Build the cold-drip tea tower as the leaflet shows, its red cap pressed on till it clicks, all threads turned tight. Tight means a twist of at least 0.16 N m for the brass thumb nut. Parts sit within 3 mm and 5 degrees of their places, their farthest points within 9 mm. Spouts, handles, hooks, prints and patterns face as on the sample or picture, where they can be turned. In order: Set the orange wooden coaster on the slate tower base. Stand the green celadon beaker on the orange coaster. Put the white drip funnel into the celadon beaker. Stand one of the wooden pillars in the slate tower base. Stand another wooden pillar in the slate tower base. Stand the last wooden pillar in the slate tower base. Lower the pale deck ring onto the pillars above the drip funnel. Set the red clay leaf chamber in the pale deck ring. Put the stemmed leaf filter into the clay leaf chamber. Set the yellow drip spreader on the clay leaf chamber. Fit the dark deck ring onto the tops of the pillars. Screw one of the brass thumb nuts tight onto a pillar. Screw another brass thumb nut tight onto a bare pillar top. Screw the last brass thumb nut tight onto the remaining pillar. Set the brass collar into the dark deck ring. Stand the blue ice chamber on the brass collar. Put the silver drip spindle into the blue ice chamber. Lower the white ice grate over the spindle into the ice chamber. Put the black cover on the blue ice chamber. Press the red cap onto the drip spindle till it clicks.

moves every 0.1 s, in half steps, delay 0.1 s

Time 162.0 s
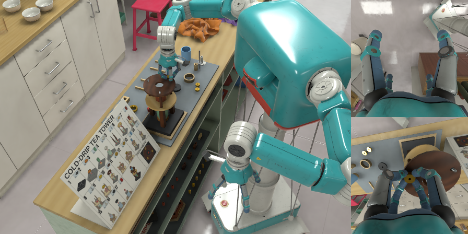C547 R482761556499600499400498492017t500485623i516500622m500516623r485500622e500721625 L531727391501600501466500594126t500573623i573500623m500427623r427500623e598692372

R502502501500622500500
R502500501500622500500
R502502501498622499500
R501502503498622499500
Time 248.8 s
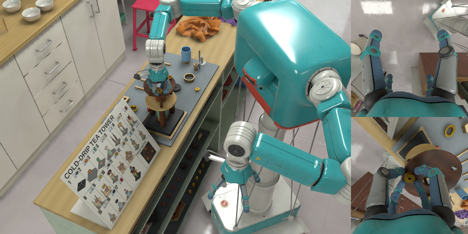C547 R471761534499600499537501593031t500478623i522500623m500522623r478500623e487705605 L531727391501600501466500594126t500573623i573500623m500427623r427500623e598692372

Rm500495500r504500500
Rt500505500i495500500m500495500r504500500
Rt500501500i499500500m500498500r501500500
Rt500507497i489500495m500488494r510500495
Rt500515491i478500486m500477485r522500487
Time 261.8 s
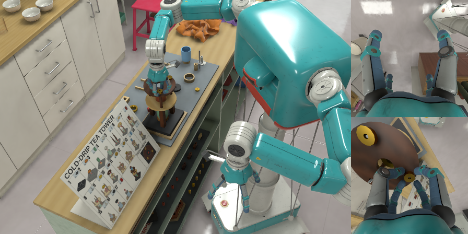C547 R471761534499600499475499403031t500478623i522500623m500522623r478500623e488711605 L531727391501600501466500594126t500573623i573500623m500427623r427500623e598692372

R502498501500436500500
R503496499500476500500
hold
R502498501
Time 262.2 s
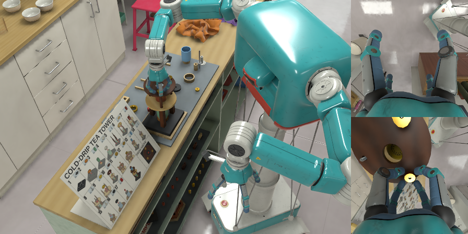C547 R471761534500600499523499403031t500478623i522500623m500522623r478500623e488710605 L531727391501600501466500594126t500573623i573500623m500427623r427500623e598692372

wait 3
R502498501
hold
hold
R502498501t500504500i496500500m500495500r504500500
hold
Rt500505500i496500500m500495500
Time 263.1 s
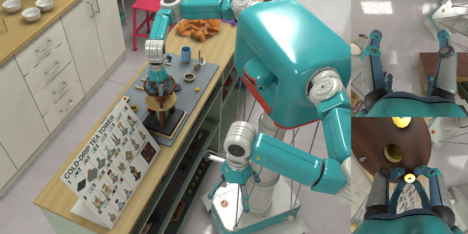C547 R471762534499600499522499403026t500480623i520500623m500520623r480500623e488710605 L531727391501600501466500594126t500573623i573500623m500427623r427500623e598692372

Rt500504500i495500500m500495500r504500500
Rt500504500r504500500
Rt500503498i494500497m500493497r505500498
Rt500510494i485500491m500484490r514500492
Rt500514492i479500487m500478486r520500488
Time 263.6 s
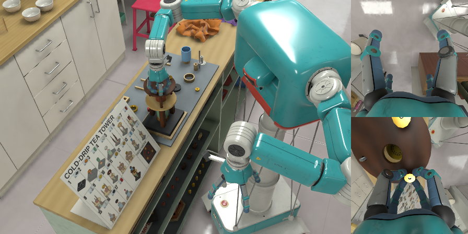C547 R471762534500600499522499403020t500484623i517500623m500517623r484500623e488710605 L531727391501600501466500594126t500573623i573500623m500427623r427500623e598692372

R502498501499516502500t500512493i481500489m500480488r517500490
R502498501499550502500t500514493i480500488m500479488r519500489
R501498503500556500500t500516491i477500486m500476486r522500487
R502498501500532500500t500518489i473500483m500473482r525500484
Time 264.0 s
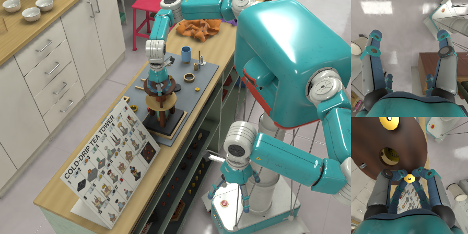C547 R471762534499600499501499400018t500485622i516500622m500516622r485500622e488711605 L531727391501600501466500594126t500573623i573500623m500427623r427500623e598692372

Rt500520487i471500479m500470478r528500480
Rt500521486i470500478m500469477r529500479
Ri471500479m500470478
R502496501500522500500m500469477
R502496501500558500500i470500478
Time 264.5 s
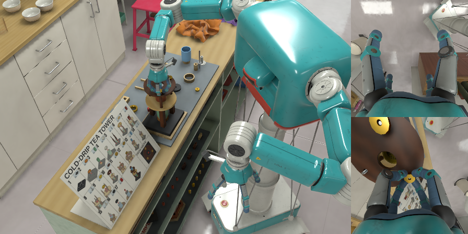C547 R471762534499600499492499400017t500485622i515500622m500515622r485500621e488711605 L531727391501600501466500594126t500573623i573500623m500427623r427500623e598692372

R502496501500584500500
R502496501498596499500t500521486m500468476r530500478e501506498
R502496501498598499500i470500478
R501496503500598500500
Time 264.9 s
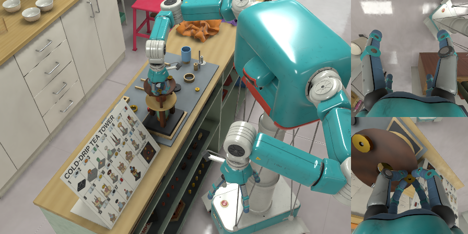C547 R471762534499600499444498417016t500485621i515500621m500515622r485500621e488713605 L531727391501600501466500594126t500573623i573500623m500427623r427500623e598692372

R502496501500578500500
R502496501500542500500
hold
hold
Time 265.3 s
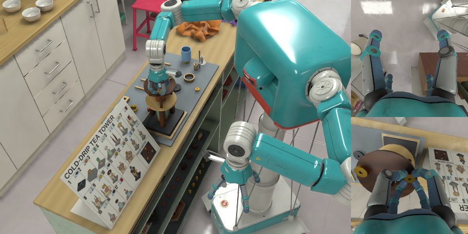C547 R471762534499600499411498454016t500485621i515500621m500515622r485500621e488714605 L531727391501600501466500594126t500573623i573500623m500427623r427500623e598692372

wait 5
R502494501t500511494i483500491m500482490r517500491
Rt500501500i499500500m500499500r501500500
Rt500499500i501500500m500501500r499500500
Rt500498500i502500500m500502500r498500500
Rt500497499i503500499m500503499r497500499
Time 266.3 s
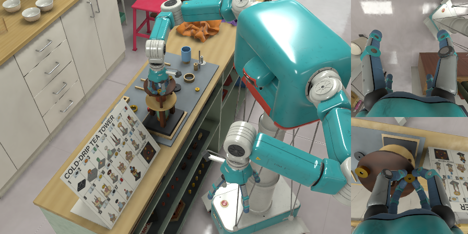C547 R471762534499600499411498455020t500484622i517500623m500517623r484500622e488714605 L531727391501600501466500594126t500573623i573500623m500427623r427500623e598692372

Rt500496499i503500499m500503499r497500499
hold
Rt500498500i502500500m500503500r497500500
R502484501t500498501i503500501m500503501r497500501
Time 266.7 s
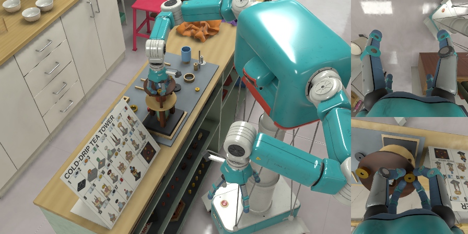C547 R471762534499600499410498456027t500480621i520500622m500520622r481500621e488714605 L531727391501600501466500594126t500573623i573500623m500427623r427500623e598692372

R502462501500496500500t500498501m500503501r497500501
R506442501499494502500t500497501i503500501r497500501
R518434503t500498501i502500501r498500501
R539456510500496500500r498500501
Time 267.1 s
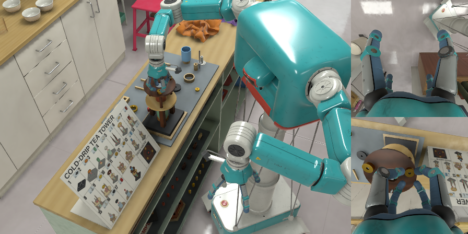C547 R472755534498600499411498454032t500478622i522500622m500523623r478500622e488711605 L531727391501600501466500594126t500573623i573500623m500427623r427500623e598692372

R565504515
R583538520500496500500m500501500
R589552525500494500500e517526531
R586556533500494500500
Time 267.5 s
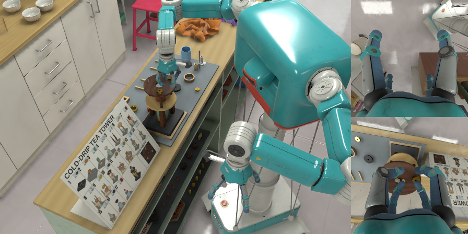C547 R486755538498600499413497451034t500476623i524500623m500524623r476500623e490712611 L531727391501600501466500594126t500573623i573500623m500427623r427500623e598692372

R580560543500494500500
R565562556501494498500
R550564567501492498500
R537564577500492500500
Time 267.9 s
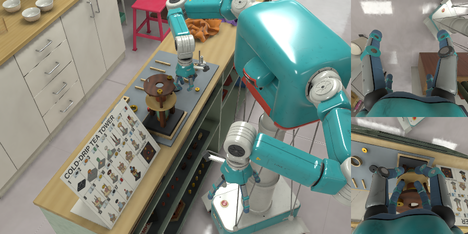C547 R500767546498600499415498448034t500476623i524500623m500524623r476500623e495717618 L531727391501600501466500594126t500573623i573500623m500427623r427500623e598692372

R527564584500494500500
R519562587500494500500
R517562588500494500500
R517562588500494500500
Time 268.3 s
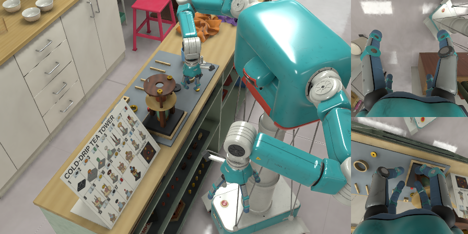C547 R506781563498600499417498444034t500476623i524500623m500524623r476500623e507717635 L531727391501600501466500594126t500573623i573500623m500427623r427500623e598692372

R517562588500494500500
R517562588502492501500
R517562588502492501500
R516566585500494500500
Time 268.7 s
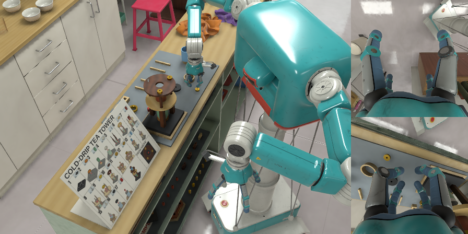C547 R510795582498600499420498439034t500476623i524500623m500524623r476500623e520711647 L531727391501600501466500594126t500573623i573500623m500427623r427500623e598692372

R516570579500496500500
R513568560500496500500
R508558532
R502540512
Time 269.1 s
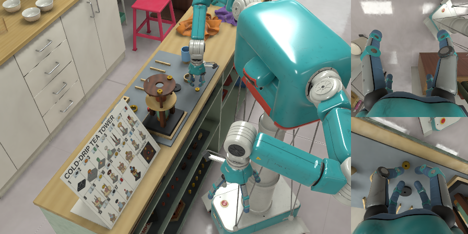C547 R513812598498600499423498436034t500476623i524500623m500524623r476500623e528712651 L531727392501600501466500594126t500573623i573500623m500427623r427500623e598692372

R501518503
hold
hold
R500496500
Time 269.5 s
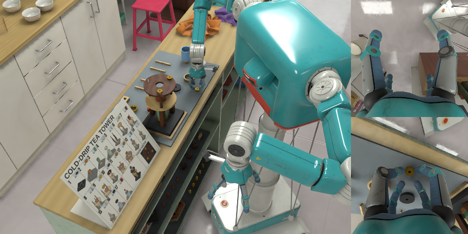C547 R513816599498600499423498436034t500476623i524500623m500524623r476500623e528714651 L531727391501600501466500594126t500573623i573500623m500427623r427500623e598692372

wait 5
R500498500
R498500499
hold
hold
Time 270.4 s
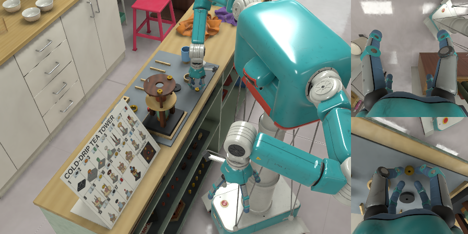C547 R512816599498600499423498436034t500476623i524500623m500524623r476500623e528714651 L531727391501600501466500594126t500573623i573500623m500427623r427500623e598692372

hold
R504510500
R504522500501498498500
R504528500
R502524501
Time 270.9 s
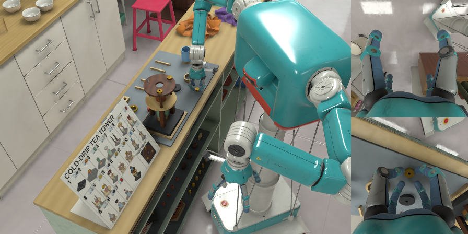C547 R513819599499600499423499436034t500476623i524500623m500524623r476500623e528716650 L531727391501600501466500594126t500573623i573500623m500427623r427500623e598692372

R503514499
hold
hold
hold
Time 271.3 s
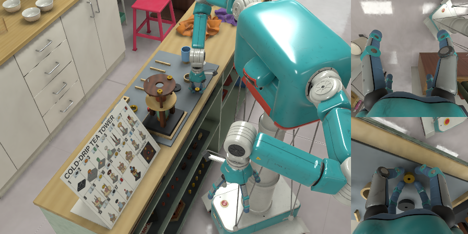C547 R513822599499600499423499436034t500476623i524500623m500524623r476500623e528719650 L531727391501600501466500594126t500573623i573500623m500427623r427500623e598692372

Rt500505500i495500500m500492500r505500500
Rm500490500
Rt500505500i495500500m500496500r505500500
Rt500505500i495500500m500495500r505500500
Rt500505500i495500500r505500500
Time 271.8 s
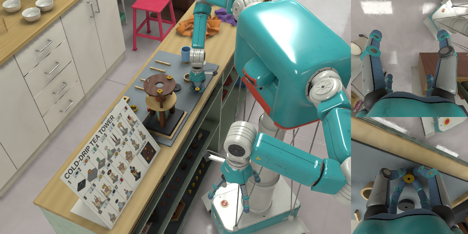C547 R513822599499600499423499436022t500482623i519500623m500517623r481500623e528719650 L531727391501600501466500594126t500573623i573500623m500427623r427500623e598692372

Rt500505498i492500497m500492497r508500497
Rt500515491i478500486m500476485r522500486
Rt500522484i469500476m500467474r532500476
R502486501t500516490i477500485m500475484r523500485
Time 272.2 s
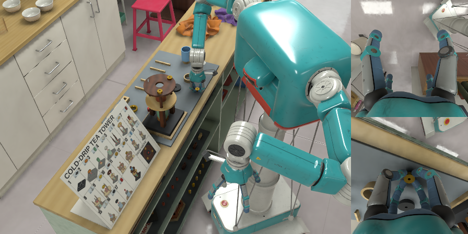C547 R513822599499600499423499436017t500484622i515500622m500515622r484500622e528719650 L531727391501600501466500594126t500573623i573500623m500427623r427500623e598692372

R502464501t500512493i483500490m500481489r518500490
R498438499500494500500t500513492i481500489m500479487r520500488
R491412496500486500500t500515492i480500488m500477486r521500487
R473408493500466500500i479500488r522500487
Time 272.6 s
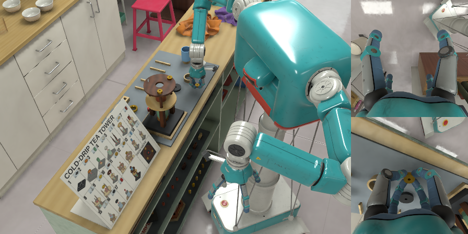C547 R512810598499600499427499432017t500484622i515500622m500515622r484500622e527710651 L531727391501600501466500594126t500573623i573500623m500427623r427500623e598692372

R449418487500436500500t500516491i479500487m500477485r522500486
R432434482500414500500t500518489i476500484m500474482r525500483
R426442479500406500500t500520487i473500481m500471479r528500480
R426444479501404498500t500522486i470500479m500469477r530500478
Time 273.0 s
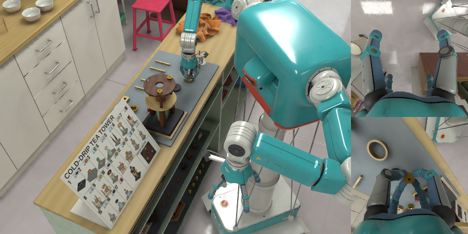C547 R501797595499600499466499406017t500485622i515500622m500515622r485500622e524701650 L531727391501600501466500594126t500573623i573500623m500427623r427500623e598692372

R426444479501404498500i470500478m500468476e469480480 Le500500500
R426444479498404499500t500522486
R426446479498402499500
R428446480500402500500
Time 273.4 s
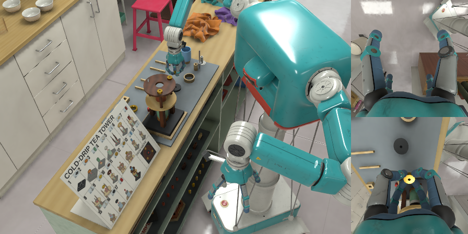C547 R486785591500600499535499406016t500485622i515500621m500515622r485500622e518697647 L531727391501600501466500594126t500573623i573500623m500427623r427500623e598692372

R428444480499404502500
R430444476499404502500
R435446470500402500500
R444444458500402500500
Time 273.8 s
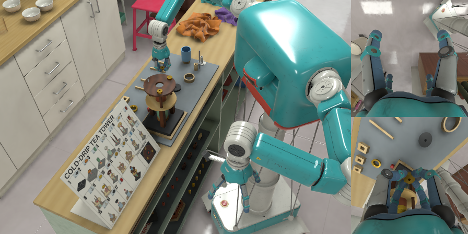C547 R470774586500600499588500452016t500485622i515500621m500515622r485500622e512696642 L531727391501600501466500594126t500573623i573500623m500427623r427500623e598692372

R453444447500404500500
R464444432499404502500e454500454
R476446418499404502500t500519488i474500482m500471479r527500481e451498446
R486448411500408500500t500515491i480500488m500477485r522500487e451498442
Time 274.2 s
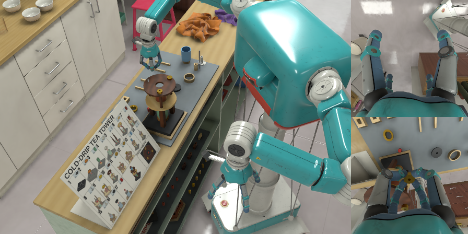C547 R461762574500600499598500521016t500485622i515500621m500515622r485500622e503697634 L531727391501600501466500594126t500573623i573500623m500427623r427500623e598692372

R492448407500410500500
R495460420498424499500i479500488m500476485
R498486445498448499500
R500502470499470502500
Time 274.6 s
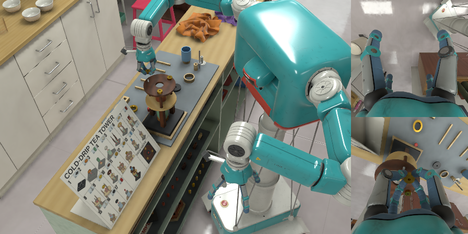C547 R459754556501600499569500572017t500485622i515500622m500515622r485500622e494697621 L531727391501600501466500594126t500573623i573500623m500427623r427500623e598692372

R502502490499488502500
hold
hold
hold
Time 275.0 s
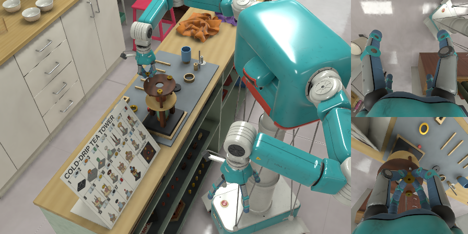C547 R459754553500600499563501578017t500485622i515500622m500515622r485500622e492698618 L531727391501600501466500594126t500573623i573500623m500427623r427500623e598692372

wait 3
R501508503
R500520504
R498524504
R499520502
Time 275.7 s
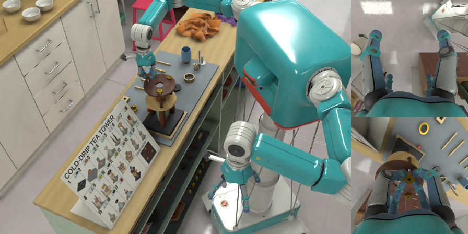C547 R458758554500600499563501578017t500485622i515500622m500515622r485500622e492699618 L531727391501600501466500594126t500573623i573500623m500427623r427500623e598692372

R502518501
R504516500
R502510501499500502500
R502502501
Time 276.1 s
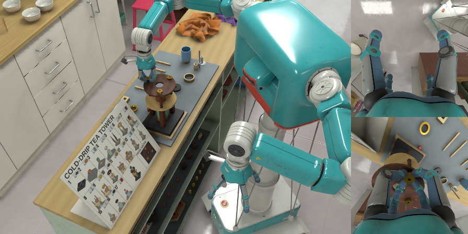C547 R458762554500600499563501578017t500485622i515500622m500515622r485500622e492701618 L531727391501600501466500594126t500573623i573500623m500427623r427500623e598692372

Rt500518490i476500485m500473482r525500484
Rt500520488i473500482m500470478r528500481
Rt500522486i470500479m500468475r530500478
hold
R502502501500508500500i471500480
R502500501501548498500
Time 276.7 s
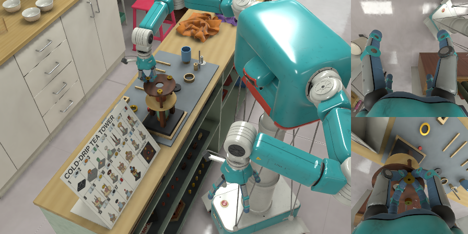C547 R458762554499600498563502577016t500485622i515500622m500514622r485500622e492701618 L531727391501600501466500594126t500573623i573500623m500427623r427500623e598692372

R502500501501594498500
R502502501501616498500e500500500
R502500501500622500500
R500500500500622500500
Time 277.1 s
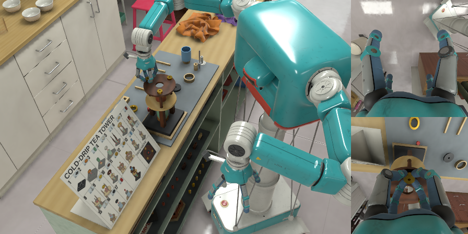C547 R458762553500600499594501533016t500485622i515500622m500514622r485500621e492701618 L531727391501600501466500594126t500573623i573500623m500427623r427500623e598692372

R500502500501622498500
R500502500501622498500
R500500500500622500500
R501502503500622500500e500500500
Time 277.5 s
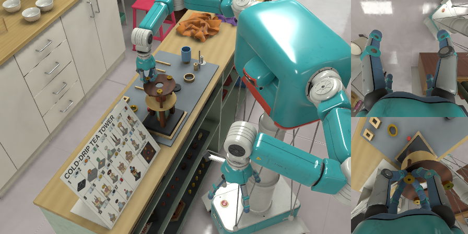C547 R458762553500600499585500447016t500485622i515500622m500514622r485500621e492702618 L531727391501600501466500594126t500573623i573500623m500427623r427500623e598692372

R501502503500624500500
R500500500500622500500
R500502500500622500500
R499502502500622500500
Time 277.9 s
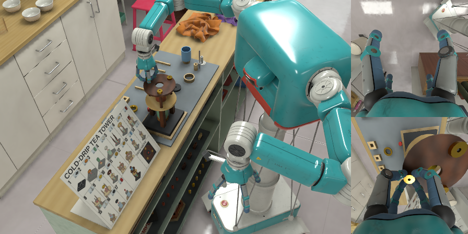C547 R458762553499600499513499401016t500485622i515500622m500514622r485500621e492703618 L531727391501600501466500594126t500573623i573500623m500427623r427500623e598692372

R501502503501622498500e500502500
R501502503501622498500
R501502503500624500500
R502502501500624500500
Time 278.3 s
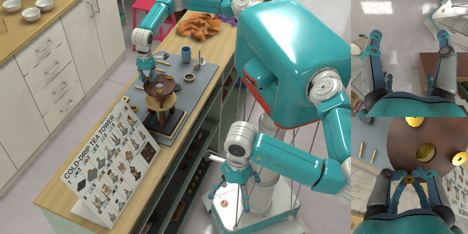C547 R458762553499600499432499427016t500485622i515500622m500514622r485500621e492703618 L531727391501600501466500594126t500573623i573500623m500427623r427500623e598692372

R502502501500622500500
R502502501500622500500
R502502501500622500500e500500500
R502502501500622500500
